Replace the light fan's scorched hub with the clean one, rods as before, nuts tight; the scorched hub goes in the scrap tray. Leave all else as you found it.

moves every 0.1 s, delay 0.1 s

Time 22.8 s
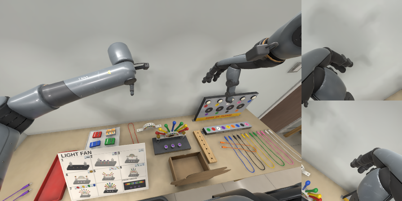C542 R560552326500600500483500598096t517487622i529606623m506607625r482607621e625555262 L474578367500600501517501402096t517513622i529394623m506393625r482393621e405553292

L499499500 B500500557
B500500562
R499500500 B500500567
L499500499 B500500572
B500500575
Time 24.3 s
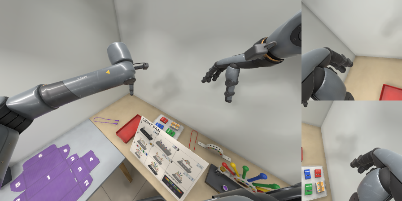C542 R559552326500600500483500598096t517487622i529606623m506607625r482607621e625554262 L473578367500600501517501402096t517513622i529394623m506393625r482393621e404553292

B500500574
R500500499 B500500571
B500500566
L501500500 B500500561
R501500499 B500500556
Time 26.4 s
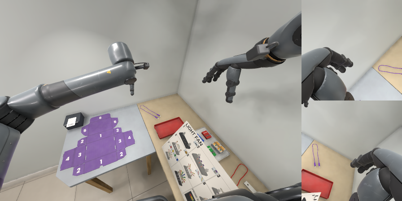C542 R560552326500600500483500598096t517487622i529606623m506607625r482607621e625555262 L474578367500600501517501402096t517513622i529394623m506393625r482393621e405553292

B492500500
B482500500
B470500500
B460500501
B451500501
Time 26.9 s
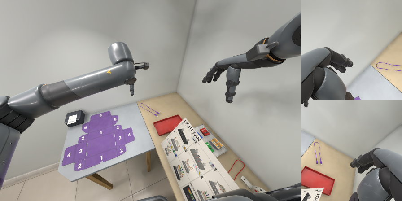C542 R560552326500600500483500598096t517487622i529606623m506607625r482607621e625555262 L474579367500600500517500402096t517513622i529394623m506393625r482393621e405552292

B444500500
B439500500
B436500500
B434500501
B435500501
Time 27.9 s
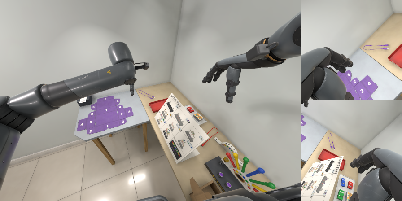C542 R560552326500600501483499598096t517487622i529606623m506607625r482607621e625555263 L474578368500600501517501402096t517513622i529394623m506393625r482393621e405553293

B473500500
B485500500
hold
B500500495
B501500486
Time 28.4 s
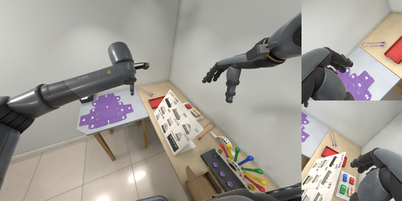C542 R560552326500600501483499598096t517487622i529606623m506607625r482607621e625555262 L474578368500600501517501402096t517513622i529394623m506393625r482393621e405553292

B500500476
B500500467
R503499495 L504498496 B500500459
B500500452
L501500501 B499500446
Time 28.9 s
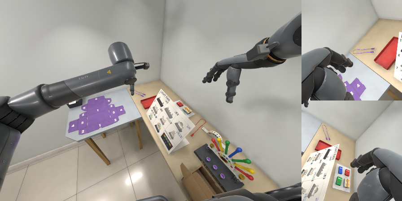C542 R560552326500600500483500598096t517487622i529606623m506607625r482607621e625555262 L474578368500600501517501401096t517513622i529394623m506393625r482393621e405553293

R500500502 B500500440
B500500435
B500500429
L502499499 B500500425
R502500498 B500500421
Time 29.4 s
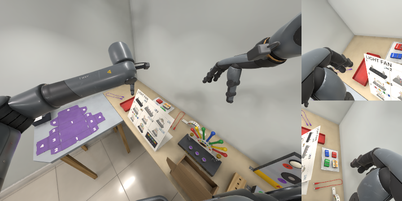C542 R560552326500600500483500598096t517487622i529606623m506607625r482607621e626555262 L475578368500600501517501402096t517513622i529394623m506393625r482393621e405553292

B500500419
B500500417
B500500417
B500500417
B500500419
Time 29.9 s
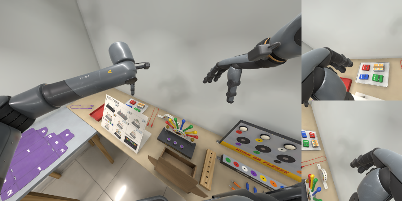C542 R560552326500600500483500598096t517487622i529606623m506607625r482607621e625556262 L475578368500600501517501402096t517513622i529394623m506393625r482393621e405553292

B500500420
B500500424
B500500428
B500500433
B500500439
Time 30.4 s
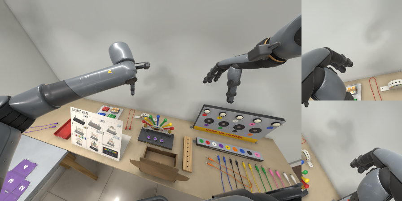C542 R560552326500600500483500598096t517487622i529606623m506607625r482607621e625556262 L475578368500600501517501402096t517513622i529394623m506393625r482393621e405553292

B500500445
R498500500 L498500500 B500500452
B500500460
B500500469
B500500477
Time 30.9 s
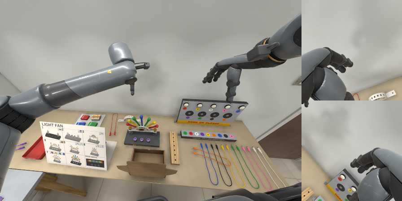C542 R560552326500600500483500598096t517487622i529606623m506607625r482607621e625555263 L474578368500600501517501402096t517513622i529394623m506393625r482393621e404553291

L498500499 B500500485
R498499501 B500500493
hold
R499500500 L499500500
hold
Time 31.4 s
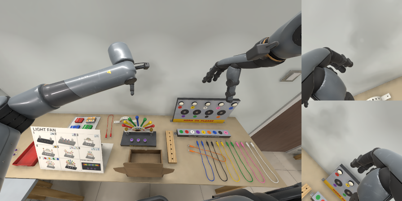C542 R560552326500600500483500598096t517487622i529606623m506607625r482607621e625555262 L474578367500600501517501402096t517513622i529394623m506393625r482393621e405553292

hold
hold
hold
R498500500500500501500
R495501500499501503500
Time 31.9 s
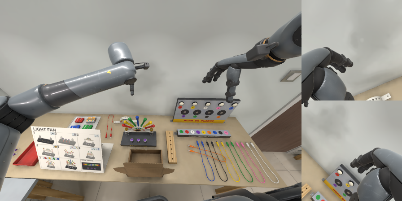C542 R559552326499600500483500598096t517487622i529606623m506607625r482607621e625555262 L474578367500600501517501402096t517513622i529394623m506393625r482393621e405553292

R492503499497502506500
R489504499495502508500
R486505499494503511500
R482506499493504514500
R479506498491505516500
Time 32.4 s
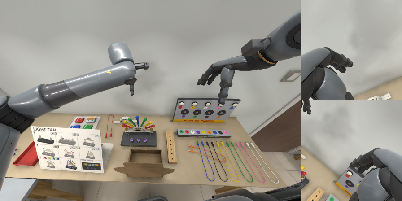C542 R552554325482598491487506599096t517487622i529606623m506607625r482607621e625555263 L474578367500600501517501402096t517513622i529394623m506393625r482393621e405553292

R476505497488507518500e499505506
R474504496486508520500
R472502496483510523500
R471500497480512524500
R471499497477513525500e498508506
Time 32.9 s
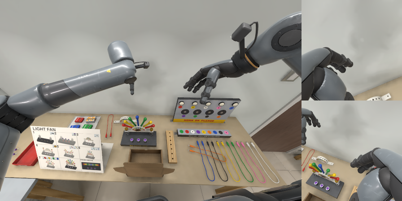C542 R536555323443577471496532595096t517487622i529606623m506607625r482607621e625556265 L474577367500600501517501402096t517513622i529394623m506393625r482393621e405552292

R471497498473514525500e498509507
R471495500469516526500e497510508
R473494503465518525500
R475493506461519525500
R477493511457520524500
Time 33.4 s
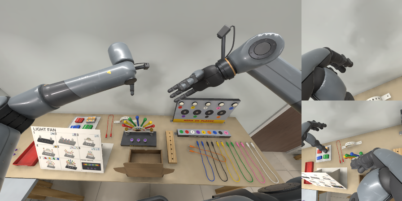C542 R520551323408519465494580559096t517487622i529606623m506607625r482607621e623561269 L474578367500600501517501402096t517513622i529394623m506393625r482393621e405553292

R481495515452520523500
R484498520448520521500
R486502525444520519500
R488509529441520518500
R491517531438519516500
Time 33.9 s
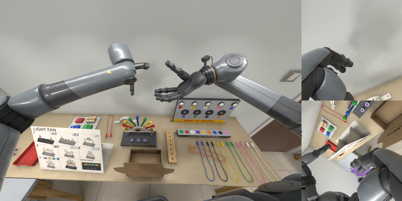C542 R511549337406468513465589472096t517487622i529606623m506607625r482607621e621566274 L474578367500600501517501402096t517513622i529394623m506393625r482393621e405553292

R493525532435518515500e496506507
R494533531433517513500e497504506
R495541529432516512500e496505507
R496541528431518514500e496506506
R497529528436523516500e498505502
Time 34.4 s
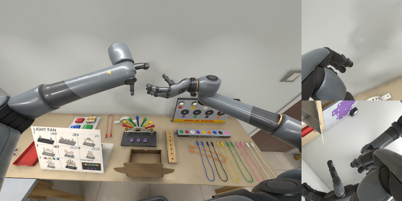C542 R508569357427503568432497427096t517487622i529606623m506607625r482607621e619569278 L474578367500600501517501402096t517513622i529394623m506393625r482393621e405553292

R499516525445525516500e500503499
R501512518451525514500e501503497
R502518510453523511500e501503497
R503525503454521509500
R502526498457520506500e500502499
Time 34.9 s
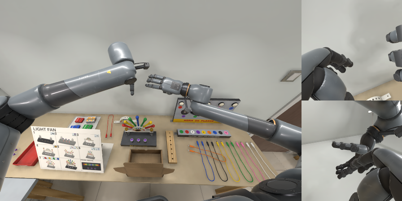C542 R509582366451558565423436499096t517487622i529606623m506607625r482607621e619570278 L474578367500600501517501402096t517513622i529394623m506393625r482393621e405553292

R500520497464519502500e498501504
R499512497470518499500e496498509
R501505499475518497500e495495512
R503504497478518496500e495495512
R505504494480518496500e495493512
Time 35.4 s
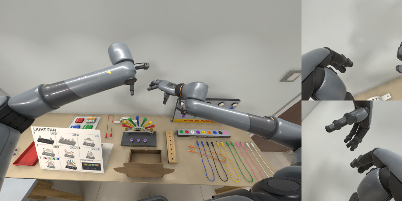C542 R511590363470588537433453558096t517487622i529606623m506607625r482607621e617569282 L474578367500600501517501402096t517513622i529394623m506393625r482393621e405553292

R506503492482518496500e496492511
R507502491484517496500
R508502490486516495500
R509502490487515495500
R509501489489514495500
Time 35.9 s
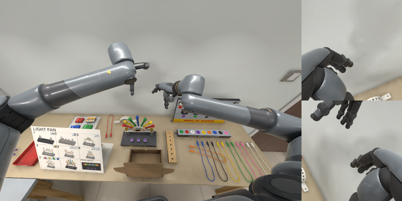C542 R515592357485598516454479586096t517487622i529606623m506607625r482607621e614566287 L474578367500600501517501402096t517513622i529394623m506393625r482393621e405553292

R509500489491513495500
R509499490492513495500
R509498491493511495500e498492506
R508498492495509495500e498493505
R507499493496508496500e498495504
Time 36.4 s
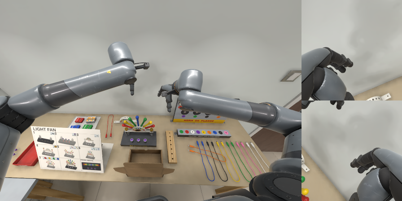C542 R520592352496600504474495596096t517487622i529606623m506607625r482607621e612563291 L474578367500600501517501402096t517513622i529394623m506393625r482393621e405553292

R506499493497507497500
R505499495498505497500
R504498497498503498500
R502499498499502499500
hold
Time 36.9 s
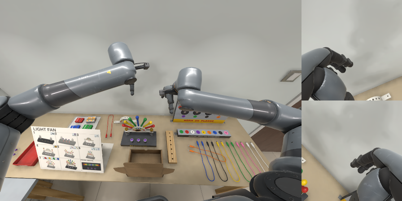C542 R523591349500600500483500598096t517487622i529606623m506607625r482607621e612562292 L474578367500600501517501402096t517513622i529394623m506393625r482393621e405553292

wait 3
Lr501507501
Lr503532498
Lr505561475
Lr504557450
Lr502534453
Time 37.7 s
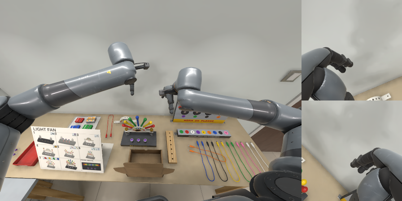C542 R523591349500600500483500598096t517487622i529606623m506607625r482607621e612562292 L474578367500600501517501402096t517513622i529394623m506393625r486441610e405553292

hold
Lr500501492
Lr500500495
Lr500499495
Rr501494501
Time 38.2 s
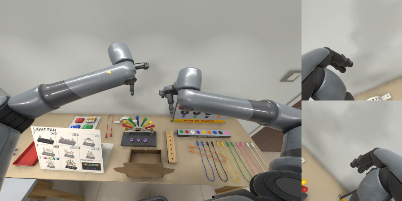C542 R523591349500600500483500598096t517487622i529606623m506607625r482607621e612562292 L474578367500600501517501402096t517513622i529394623m506393625r487460569e405553292

Rr503467498
Rr505439475
Rr504444454
Rr502468450
Rr500491471
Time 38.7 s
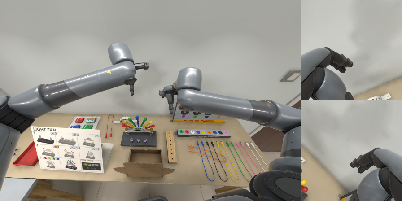C542 R523591349500600500483500598096t517487622i529606623m506607625r487543589e612562292 L474578367500600501517501402096t517513622i529394623m506393625r487460566e405553292

hold
Rr500500495
R500503500500500501500t500505501i500496501m500495500r500500496 L497504499500500499500t500495501i500504501m500505500
R499509501500499503500t500510502i499490501m500489500 L492512498500499497500t500490502i499510501m500511500
R499516502500498506500t500513502i499489501m500488500 L486520496499498494500t500487502i499511501m500512500
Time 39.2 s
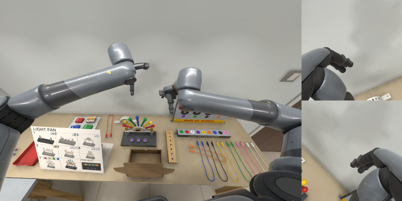C542 R523593349499600500482499598096t517489622i529603624m506605625r487540567e612562291 L473580367502600501517501402096t517511622i529397624m506396625r487460566e403554291

R498521503501498508500t500512501i499488500m500488500 L481527494499498492500t500488501i499512500m500512500
R498525503501498509500i499489500m500488500 L478533493499497491500i499511500m500512500
R498529503501497511500i499488500m500488500 L475539493499497489500i499512500m500512500
R498532504501497512500i499488500m500488500 L473542493499497488500i499512500m500512500
R497535505501497513500t500502498i499495500m500494500 L472543492499496488500t500498498i499505500m500506500e476518467
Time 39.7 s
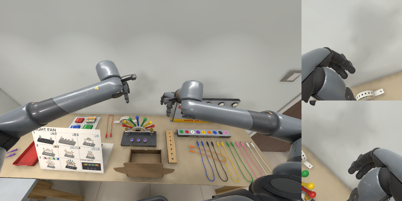C542 R521606351482598501478495597064t517504625i527584625m506585625r487540567e617568282 L463597364518598499522495402064t517496625i527416625m506415625r487460566e391566278

R497538505501496513500t500508499i500495500m500495500 L472544492499496488500t500492499i500505500m500505500
R498538505502496513500t500510500i500497500m500496500 L472544492498497488500t500490500i500503500m500504500
R498536505502497513500t500511500 L472543492498497489500t500489500
R498536504501497513500t500508500i500494499m500494499r500500499 L472544492499496489500t500492500i500506499m500506499r500500499
R497532504501497512500t499500500i500499500m500499500r500501500e497520489 L475541492499496489500t499500500i500501500m500501500r500500501
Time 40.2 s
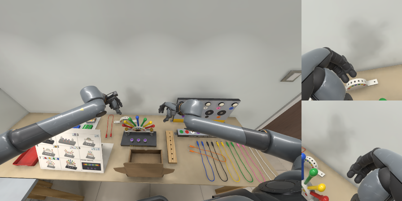C542 R519626354459591501474487596047t517514624i526577625m506577625r487540567e617581274 L448620360540592499526487404047t517486624i526423625m506423625r487460566e382575261

R496528503501498509500t500502500i500499500m500499500r500500501 L477538492499497490500t500498500i500501500m500501500r500500501
R496523503501499506500t500501500i500502501m500502501r500500501 L483533494499498492500t500499500i500498501m500498501r500500501
R494518501500499504500i500501500 L494527497500499495500i500499500m500498500e500508493
R495513501i500501500m500501500 L502519498500499497500i500499500
R498506501 L503509499
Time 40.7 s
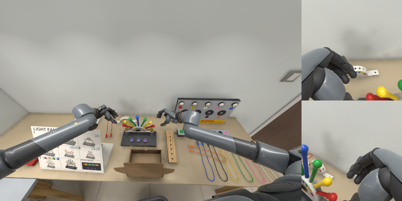C542 R516638356447585500472483594043t517517624i526576625m506576625r487540567e614589272 L441638357553585499527482406043t517483624i526424625m506423625r487460567e381580254

hold
hold
hold
hold
R494509503 L504509502500501501500
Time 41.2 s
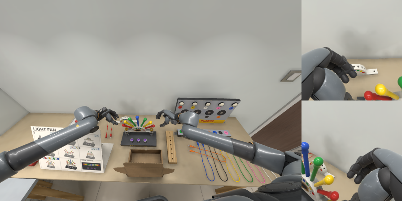C542 R516639356447585500472483594043t517517624i526577625m506577625r487540567e614589272 L441639357553585500528482406044t517483624i526423625m506423624r487460567e381580254

R489519505501500501500 L510519503500502501500
R486524505 L512523503500502500500
R487522503500501500500 L512521502
R492513501 L507512500
L502503499
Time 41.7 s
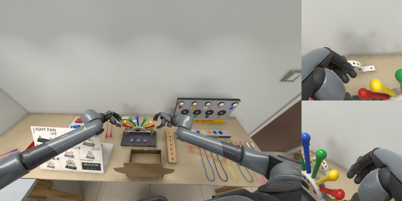C542 R510649357447585501473482595043t517517624i526577625m506577625r487540567e607599272 L446649358553585498526482405044t517483624i526423625m506423624r487460567e385586256

R500500499
hold
R500500500 L501500500499499500500
L500500501496494500500
L500499501493488500500
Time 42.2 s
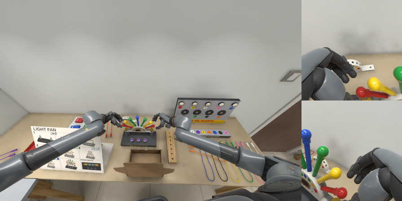C542 R510650358447585501473482595043t517517624i526577625m506577625r487540567e606600272 L446649358553585498527481406044t517483624i526423625m506423624r487460567e385587257

L501499500491486501500
L501499500491487501500
L501499501495492500500
L500500501498497500500
L499500500
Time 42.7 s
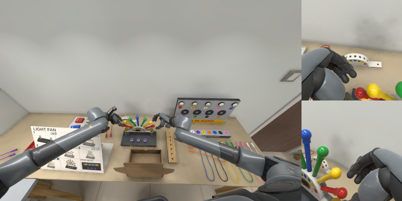C542 R510649358447585501473482595043t517517624i526577625m506577625r487540567e606600272 L446648358553585498546470416044t517483624i526423625m506423624r487460567e387588260

hold
R499501500t500503500i500497500m500497500 L501501499t500497500i500503500m500503500
R495507499501500499500t500509500i499491500m500491500 L505508498t500491500i499509500m500508500
R491513498502500499500t500512500i499488500m500488500 L509514498501500500500t500488500i499512500m500512500
R490514498t500512500i499488500m500488500 L509514498t500488500i499513500m500512500
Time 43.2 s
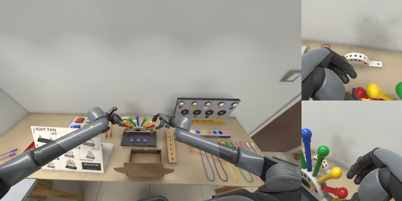C542 R508652357448585502473481594033t517521624i526571625m506571625r487540567e604603271 L448651358553585498546469416034t517479624i526429625m506428625r487460567e389591260

R493510500t500511500i499494500m500495500 L506510499t500489500i499506500m500511500
R496505500t500503500i499494500m500495500 L503506500t500497500i499506500m500505500
Rt500500499i500498499m500499499 Lt500500499i500502499m500500499e500498502
Rt502515495i499490497m500491497r500500498 Lt502484495i499510497m500506497r500500498
Rt504531487i499484494m500486493r500500497 Lt504469487i499516494m500513494r500500497
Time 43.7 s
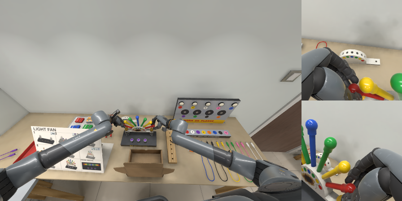C542 R506655357448585502473481594016t517529624i525562625m506562624r487540567e602605271 L450654358553585499546470416017t517471624i525438625m506438624r487460567e390592261

Rt506540479i498479491m500482490 Lt506459479i498522491m500518491
Rt506540479i498479491m500482491r500500497 Lr500500497
Ri498477490m500481490r500500497 Lt506460479i498523490m500518491r500500497
Rr500500497 L499500500t506461480r500500497
R503498500t504533484i498480492m500484492r500500497 L492497501t505463482i498522491m500517492r500500497
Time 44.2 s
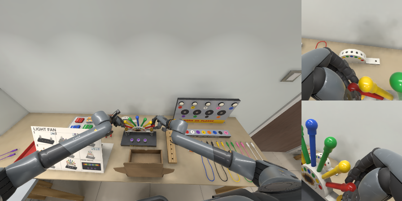C542 R506655357447585502473481594012t517533623i525562625m506561624r487540562e602606271 L450654358553585499546470416012t517467623i525439625m506439623r487460562e390591260

R507496500t503526489i499484494m500487494r500500497 L485492501t505466484i498520492m500516493r500500497
R511495500t503521493i499487496m500490496 L479484498500501501500t504468486i499518493m500514494
R512493499t503520493r500501497 L481476492501503501500t505472488i499517494m500513494r500499497
R514492498500499499500t503519493i499488496m500491496 L492468484502505502500t504474490i499515495m500512495
R516492498501498498500t502518494i499489496 L506462476503509503500t504476491m500511496
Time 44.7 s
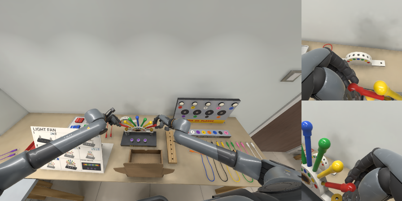C542 R511653357448585502473481594013t517532623i525562625m506561624r487541558e607601270 L442646355552585498544472415013t516468623i525439625m506439624r487459558e383584255

R515493498503495496500r500501499 L520464473504516505500t504477492i499514495m500510496r500499499
R512495497505491493500t503519493i499488496 L529472472506522507500t504478492
R509498496506489491500t503521493m500491496r500502499 L533483477507526509500i499513495m500509496r500499499e496488502
R507498496506488490500t503522492i499487496m500490496 L535492481508527509500t503478492e501494508
R507498496506488490500t503523491i499486495 L536497484508528509500
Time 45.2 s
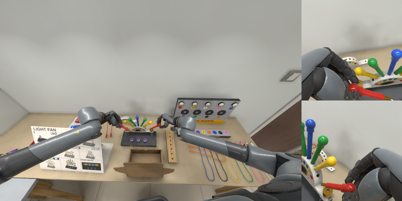C542 R518650356458591503458477588013t517532623i525562625m506561624r486543556e613589274 L455632342538592491513485402013t517469623i525439625m506439624r486458556e380577254

R508498495507488490500 L537499483508528509500t503475491i499514495m500510496
R509498494507488490500 L536499483508528509500t504474489i499515494m500511495
R509498495507488489500t503522492 L536499483508528509500
R508499495506488489500 L536499483508527509500
R508500495506488490500 L536500483508527509500t504472489i499515494m500512495
